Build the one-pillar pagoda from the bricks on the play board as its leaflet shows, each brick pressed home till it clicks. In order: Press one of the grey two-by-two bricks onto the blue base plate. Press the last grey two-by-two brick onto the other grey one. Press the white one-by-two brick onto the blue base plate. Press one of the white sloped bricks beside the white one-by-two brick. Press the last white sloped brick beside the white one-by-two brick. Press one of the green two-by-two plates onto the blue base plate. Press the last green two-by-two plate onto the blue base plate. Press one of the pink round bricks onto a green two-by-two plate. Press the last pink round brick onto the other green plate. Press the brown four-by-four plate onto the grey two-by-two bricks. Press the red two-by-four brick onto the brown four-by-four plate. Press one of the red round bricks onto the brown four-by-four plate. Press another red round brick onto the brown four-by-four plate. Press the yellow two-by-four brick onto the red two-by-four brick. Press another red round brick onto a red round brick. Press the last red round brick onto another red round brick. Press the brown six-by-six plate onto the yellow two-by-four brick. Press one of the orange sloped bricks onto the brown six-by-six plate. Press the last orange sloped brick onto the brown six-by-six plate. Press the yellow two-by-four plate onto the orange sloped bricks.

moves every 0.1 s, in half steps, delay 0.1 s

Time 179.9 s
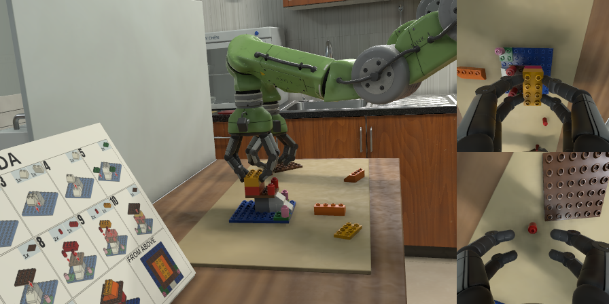C512 R525577586500600500593500538051t519467633i518534633m482533633r482467633e592510547 L509562509500600500403500525024t518520645i518479646m482480645r482520645e568510459

R503498498t500504498i500497498m500498498r500503498 Lt500479491i500530486m500530486r500470486
R503510498t500506498i500495498m500496498r500505498 L503500498t500493498i500511497m500511497r500489497
R502520499503498500500m500496498 Lt500501500i500500501m500500501r500500501
R502520499t500502499i500497499m500496499r500504499 Lt500501500i500499500m500499500r500501500
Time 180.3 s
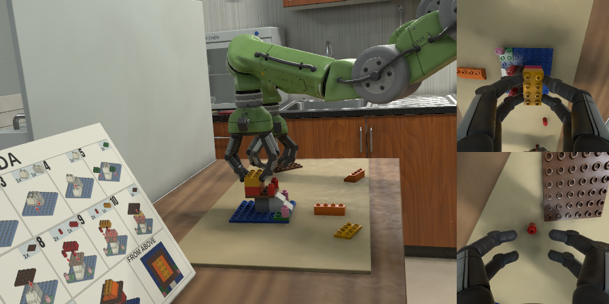C512 R525580586500600501592500539041t519472631i518529631m482530631r482471631e593511547 L509562509500600500403500525028t518522646i518478647m482478646r482522646e568509459

R502516499t500503500i500495500m500495500r500504500 L502500496t500501500i500499500m500499500
R503512498t500505499i500496499m500496499r500504499 L502496496t500501499i500498499m500498499r500501499
R503506498t500502500i500498500m500498500r500502500 L503492498t500505500i500494500m500494500r500505500
Rt500501499i500495498m500494498r500505498 L502492499t500512500i500489500m500489500r500512500
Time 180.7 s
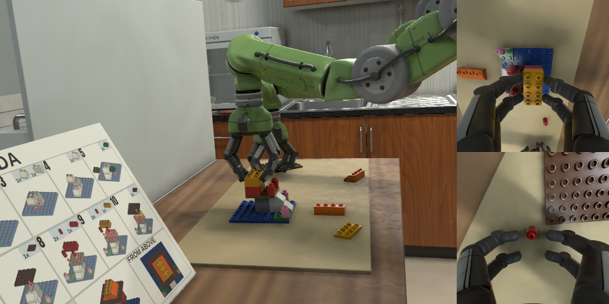C512 R525582586500600501592500539034t519476630i518526630m482526631r482475630e593511547 L510561509500600500403500525033t518525646i518475646m482476646r482525646e568509459

Rt500505497i500488495m500488495r500512495 Lt500510501
Rt500499500i500498500m500498500r500502500 Lr500507500
Ri500504502m500504502r500496502
Rt500500502i500501503m500501503r500499503 L500496497t501502500i500496500m500496500r500503500
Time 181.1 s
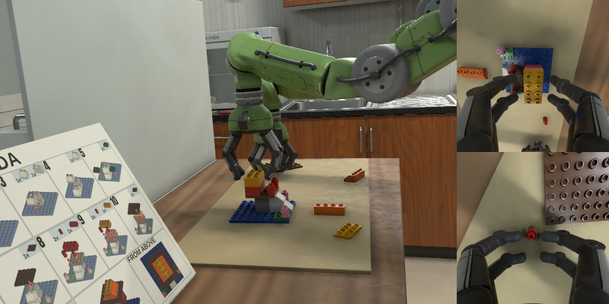C512 R525582586500600501592500539029t519476630i518521629m482521630r482479629e593511547 L510561509500600500403500525052t518534647i518466646m482467646r482535646e568509459

R500500497t500507501i500492501m500492501r500507501 L500488497t501508500i500491501m500491501r500508501
Rt500513500i500488500m500489500r500511500 L503478498t500513500i500486501m500486501r500513501
Rt500504499i500497499m500497499r500503499 L510474490t500516500i500484500m500483500r500516500
Rt500507496i500491494m500490494r500510494 L518476481t500516500i500484500m500484500r500516500
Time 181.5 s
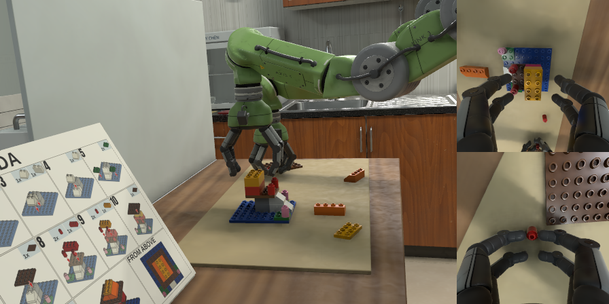C512 R525583586500600501592500539013t519485631i518514631m482514630r482486630e593511547 L510557508500600500403500525078t518548647i518453647m482453647r482547647e569508459

Rt500512492i500483488m500483488r500517489 L534482466500502500500
Rt500515491i500479485m500479485r500520486 L549486449500504500500t500505500
Ri500480487m500487492r500513492 L563494434499504498500
Rt499516492i500477486m500485492r500515492 L574502425499504498500
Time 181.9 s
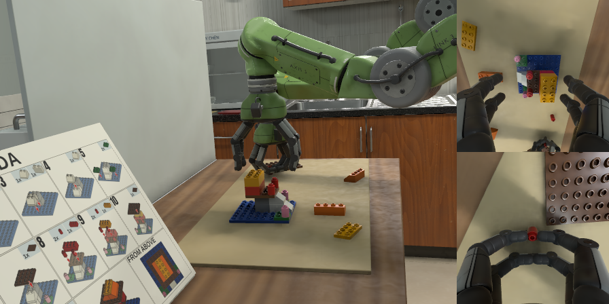C512 R525583586500600501592500539010t519487629i518513629m482506625r482494625e593511547 L522554496499600501404499528099t519558647i518442647m482443647r482558647e578512451

R502496499 L578516422499504498500
R502492499 L579530419499504498500
R502482499t500512492i500479487m500488492r500512493 L579536419499504498500
R502474496t500510494i500483490m500491495r500508495 L577536423
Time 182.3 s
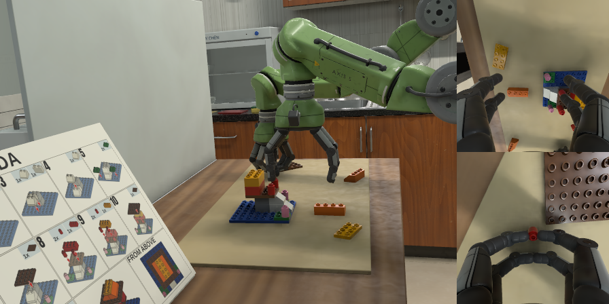C512 R525580586500600501592500539009t518488630i518514630m482506627r482494626e593511547 L539560479499600501405499530099t519558647i518442647m482443647r482558647e596518435

R502470486500498500500t500508495i500486492m500494496r500505497 L569536432498502497500
R500470474500494500500t500506497i500488494m500496498r500503499 L557536443
R499470450500486500500t501505497i500490495m500498499r500502499 L539530459
R499470427499480498500i500491496m500499500r500501500 L524522476
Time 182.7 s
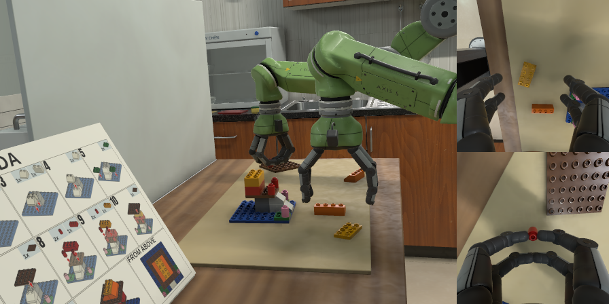C512 R525574580499600501590500544010t518487630i518514630m482506627r482494627e594512544 L549566469500600500405500531099t519558647i518442647m482443647r482558647e610521425

R501472406499472498500t500504498 L511512489
R500470389500466500500i500492496m500499499r500501500
R501468380500464500500r500501500
R501466380499464498500m500499499e510510454
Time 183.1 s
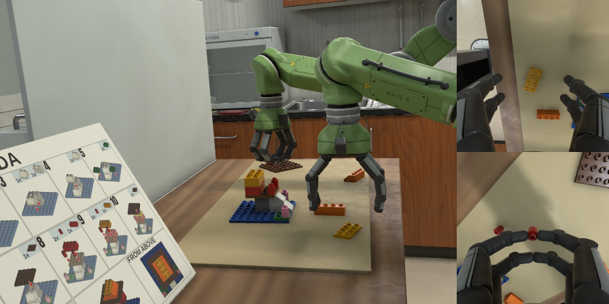C512 R525568557499600501577500564010t518487630i518513630m482507627r482493627e599516533 L550568467500600500405500531099t519558647i518442647m482443647r482558647e611521424

R501468380499462498500e503506458
R501468380499462498500e501500459
R501470380499460498500
R501476383499460498500
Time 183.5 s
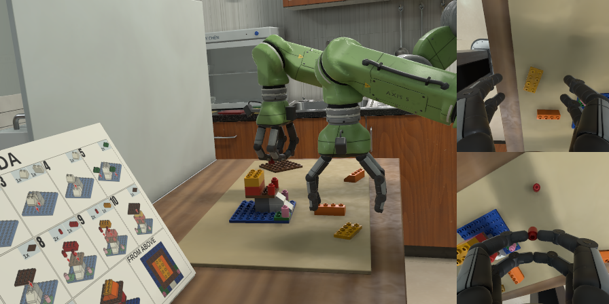C512 R525561531499600501556500583010t518487630i518513630m482507627r482493628e600516524 L550568467500600500405500531099t519558647i518442647m482443647r482558647e611521424

R502488398498466497500
R502500418499474498500
R501510443497482500500
R501516466497488500500
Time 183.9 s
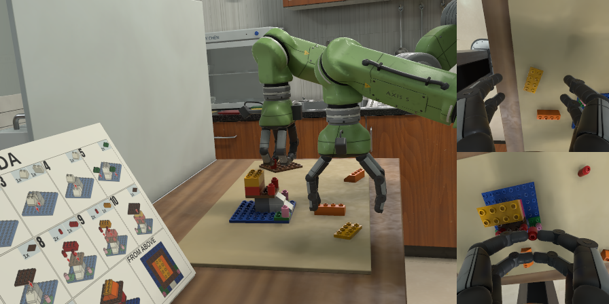C512 R525561512500600501536499593010t518487630i518513630m482507627r482493628e600516518 L550568467500600500405500531099t519558647i518442647m482443647r482558647e611521424

R502510486
R502502496
hold
hold
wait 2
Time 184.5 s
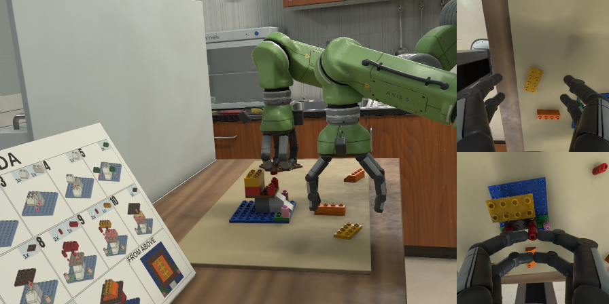C512 R525562510500600500535500594010t518487630i518513630m482507627r482493628e600516517 L550568467500600500405500531099t519558647i518442647m482443647r482558647e611521424

R501500502 L503500500
L502500503
hold
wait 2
R504504499501500504500
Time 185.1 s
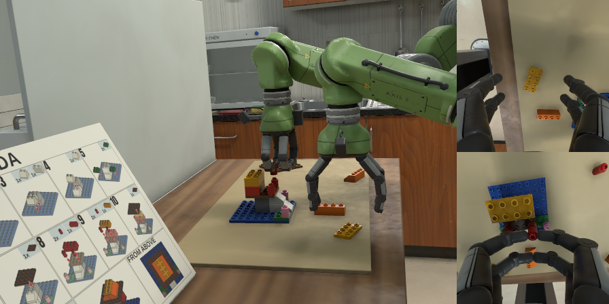C512 R525562511500600500535500594010t518487630i518513630m482507627r482493628e600516517 L550568468500600500405500531099t519558647i518442647m482443647r482558647e611521424

R504510499501500507500i499492496
R503510498i499492496
R502506499i499492496
Ri499492496 L502500499
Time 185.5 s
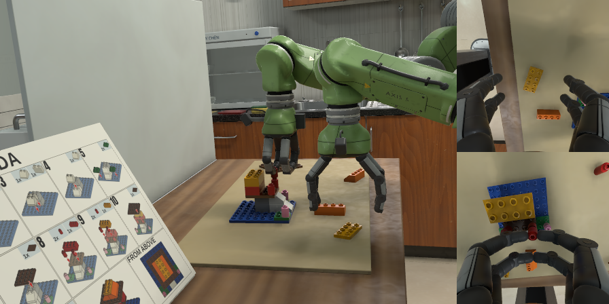C512 R525564510497600500535501594010t518487630i518513630m482507627r482493628e602518517 L550568468500600500405500531099t519558647i518442647m482443647r482558647e611521424

R503500500i498492496
R503500500i498492496
Ri498492496r500501499
Ri498492496
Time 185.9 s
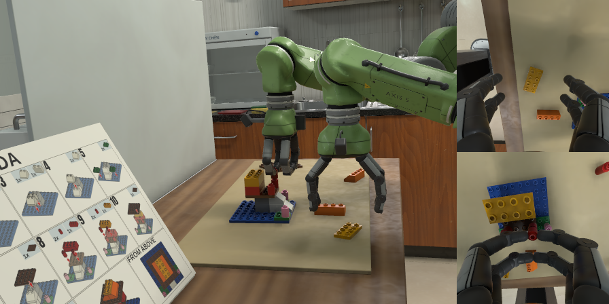C512 R525564510497600500535501594010t518487630i518513630m482507627r482493627e602518517 L550568468500600500405500531099t519558647i518442647m482443647r482558647e611521424

R503504500i498491496
R503510500t500505497i498491495m500498499
R504510499i498491495r500502499
R506508501t500506497i498490495m500497498
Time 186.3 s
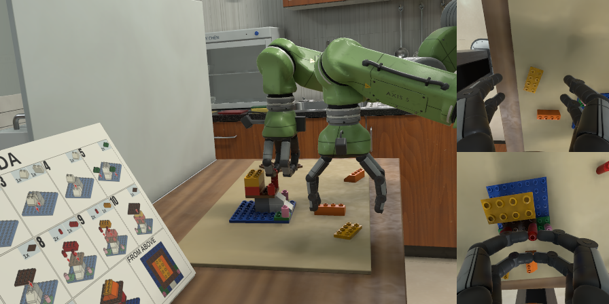C512 R525565510497600500535501594010t518487630i518513630m482507627r482493627e602518517 L550568468500600500405500531099t519558647i518442647m482443647r482558647e611521424

R504506502502498499500i498489495m500496498r500504498
R503504500t500507497i498489495
R503504500500500500500i498488494m500495497r500504497
Ri498488494
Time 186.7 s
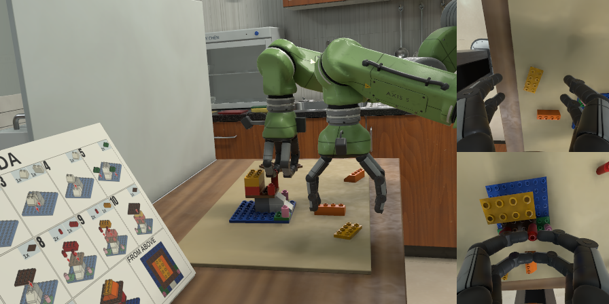C512 R525566510497600501535500594010t518487630i518513629m482506627r482494627e602518517 L550568468500600500405500531099t519558647i518442647m482443647r482558647e611521424

Ri498489495
Ri498488495m500496498r500504498
Rt500505497i498491496m500497498r500503498
R504502499t500502499i499497499m500499499r500501499
R504500499t500499500i500501500m500501500r500499500
Rt500499500
Rt500498500i500502500m500502500r500498500
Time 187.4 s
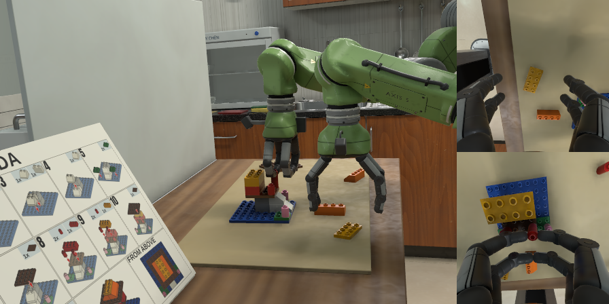C512 R525566510497600501535500594013t518485630i518515630m482507627r482492627e602518517 L550568468501600500405500531099t519558647i518442647m482443647r482558647e611521424

R503496500t500498500i500502500m500503500r500497500
R501488502t500494501i500506500m500508501r500492501
R501478502t500490500i500511500m500515502r500486502
R501472502t500486502i500515502m500519503r500481503
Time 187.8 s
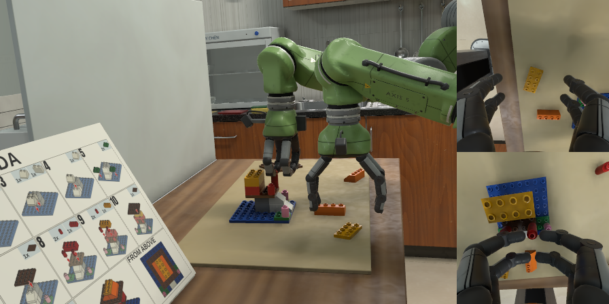C512 R525563510497600501535500594025t518479630i518521630m482515628r482485628e602518517 L550568468500600500405500531099t519558647i518442647m482443647r482558647e611521424

R499468508500502500500t500487503i500514505m500518505r500482505
R496468521500506500500i500508503
R489480539499514498500
R483494559499518498500
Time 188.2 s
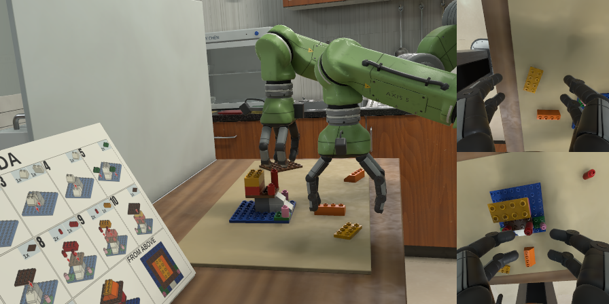C512 R523558517497600500542501591051t518466633i518533634m482533633r482467633e600515519 L550568468500600500405500531099t519558647i518442647m482443647r482558647e611521424

R476506577500522497500m500501500r500499500
R473514589500528497500m500501500
R471528593500528500500
R473540592500526500500
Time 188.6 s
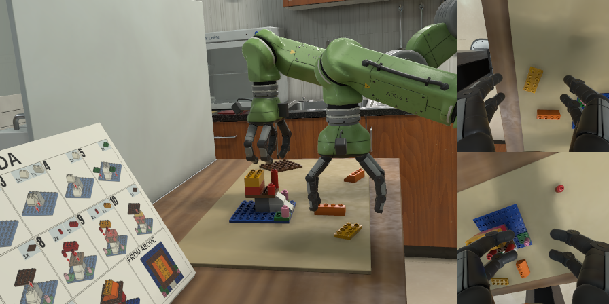C512 R518561534499600500557500582051t518466633i518533634m482533633r482467633e593513526 L550568468500600500405500531099t519558647i518442647m482443647r482558647e611521424

R477544581500524500500
R481542568501520502500
R487542545501512502500
R492542526501506502500
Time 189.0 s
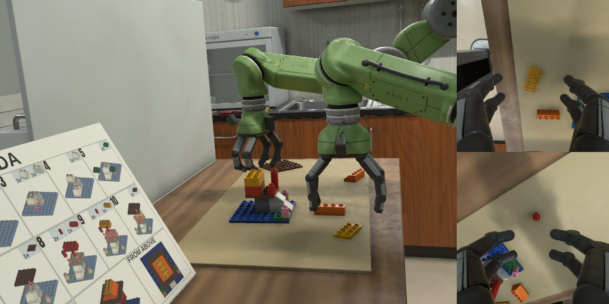C512 R513571549501600500568500573051t518466633i518533634m482533633r482467633e588511532 L550568468500600500405500531099t519558647i518442647m482443647r482558647e611521424

R499532511
R501522502
hold
hold
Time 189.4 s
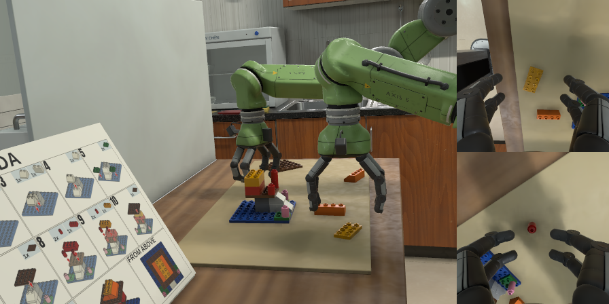C512 R513577550500600500569500573051t518466633i518533634m482533633r482467633e588511533 L550568468500600500405500531099t519558647i518442647m482443647r482558647e611521424

hold
R502500499
R502502499t500503497i500498497m500498497r500503497
R502512499500502500500t500506497i500496497m500495497r500505497
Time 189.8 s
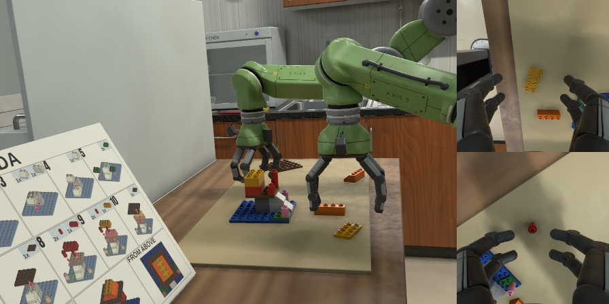C512 R512577550500600500569500573050t518467632i518533633m482533632r482467632e588511533 L550568468500600500405500531099t519558647i518442647m482443647r482558647e611521424

R500522500i500496498r500504498
R500522500i500496500m500495500r500505500
R503516500i500495500m500495500r500504500
R504510499t500504500i500498499m500499500r500501500
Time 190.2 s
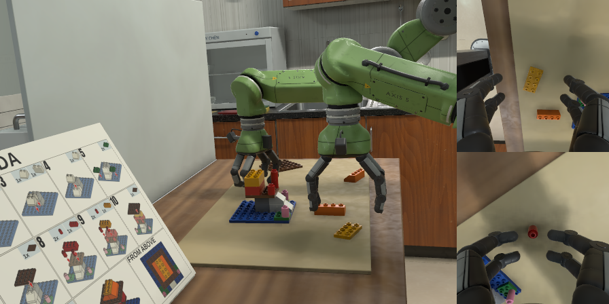C512 R512582550500600500569500572039t518472630i518528631m482527631r482473630e587511533 L550568468500600500405500531099t519558647i518442647m482443647r482558647e611521424

R503506500t500508498i500493496m500494497r500506497
R502502499t500499500i500498500m500499500r500501500
Rt500502499i500492498m500492498r500508498
Rt500498502i500502502m500501502r500499502
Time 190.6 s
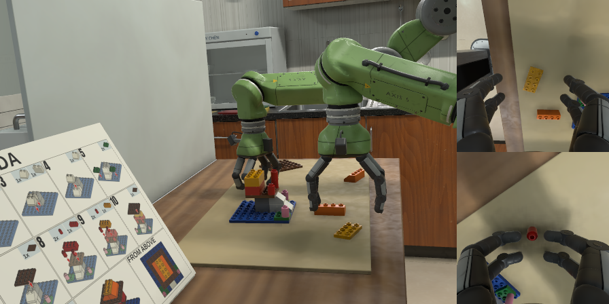C512 R512583550500600500569500572029t518476629i518521629m482521629r482478629e587512533 L550568468500600500405500531099t519558647i518442647m482443647r482558647e611521424

Rt500500501m500502501
Rt500501501i500499502m500499502r500501502
R503500500t500507500i500491500m500492500r500508500
R504502499t500513500i500488500m500488500r500512500
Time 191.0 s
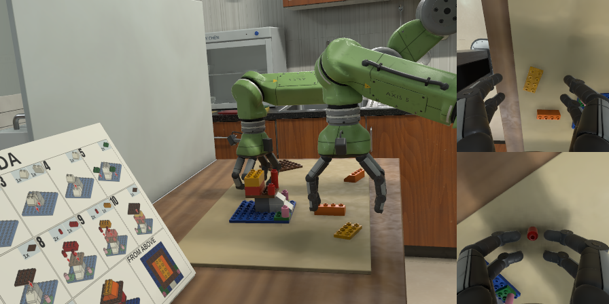C512 R512583550500600500569500572022t518480631i518518631m482519631r482481631e587512533 L550568468500600500405500531099t519558647i518442647m482443647r482558647e611521424

Rt500506500i500495500m500495500r500505500
R503498500t500503498i500494497m500494497r500506497
R503498500t500507494i500486491m500487491r500513491
Rt500513491i500479485m500479485r500521485
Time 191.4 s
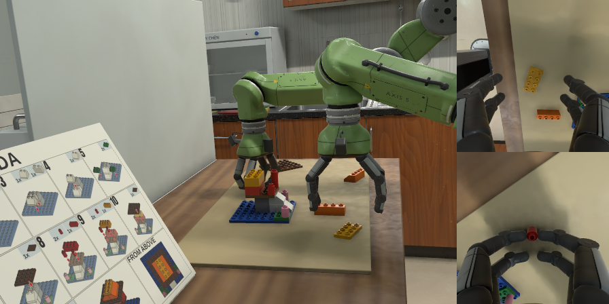C512 R513583550500600500569500572011t518485629i518512629m482510627r482490627e588512533 L550568468500600500405500531099t519558647i518442647m482443647r482558647e611521424

Rt500513491i500480486
Rt501516491i500477485m500484491r500516491
R502496499
R502492499m500485491
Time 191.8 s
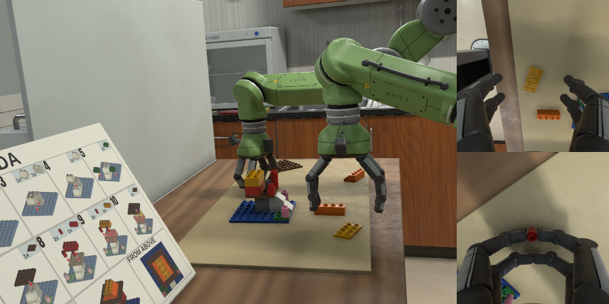C512 R513583550500600500569500572010t519487629i518513629m482506626r482494626e588512533 L550568468500600500405500531099t519558647i518442647m482443647r482558647e611521424

R502482499t499514492i500478486m500486492r500514491
R503472498t499512493i500480488m500488493r500512493
R505456491t499510494i500482490m500491495r500510494
R504442479t500509495i500485491m500493496r500508495
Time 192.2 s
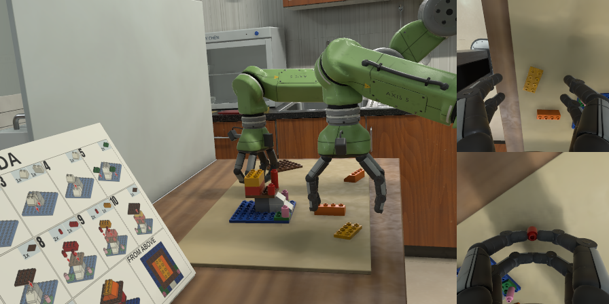C512 R513575549500600500569500572010t518487630i518513630m482505627r482494627e589512532 L550568468501600500405501531099t519558647i518442647m482443647r482558647e611521424

R508440458t500507496i500487493m500495497r500506497
R512442437499502498500t500506496i500489494m500497498r500504498
R515440418t500505497i500490495m500498499r500503499
R516440404i500491496r500502499
